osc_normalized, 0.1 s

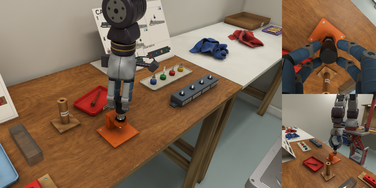R 645 193 134, 1 1 -100, -63 77 0, 27, tips 18 -21 146, 18 21 147, -18 21 147, -18 -21 147. Camera 272 513 500, 56 -60 -57, -69 -72 8

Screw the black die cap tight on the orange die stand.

[0.000, 0.000, 0.000, -0.010, -0.004, 0.338, 0.70, 0.000, 0.013, 0.000, 0.000, -0.006, 0.000, 0.000, -0.013, 0.000, 0.000, 0.006, 0.000]
